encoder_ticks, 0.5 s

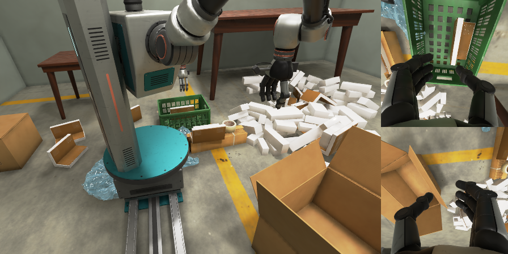R joints -6 133 -19 124 -60 49 131, 362 -427 573, 0 0 -100, 40 92 0, 46, tips 0 -33 145, 23 31 147, 0 31 147, -23 31 147. L joints 46 63 -65 83 -105 74 85, 502 444 314, -2 -3 -100, 38 92 -3, 45, tips 0 32 144, 23 -31 146, 0 -31 146, -23 -31 147. Torso joints 253. Base. Camera -242 -807 888, 45 71 -54, 83 -56 -3
1976,3561,1833,3459,1362,2601,3541,46,0,-33,145,23,31,147,0,31,147,-23,31,147,2575,2770,1311,2996,856,2889,3016,45,0,32,144,23,-31,146,0,-31,146,-23,-31,147,253,0,0,2048

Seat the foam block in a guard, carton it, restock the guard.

1975,3561,1833,3459,1362,2601,3541,45,0,-33,145,23,31,147,0,31,147,-23,31,147,2573,2782,1314,2962,854,2878,2975,45,0,33,144,23,-31,146,0,-30,146,-23,-31,146,253,0,0,2048
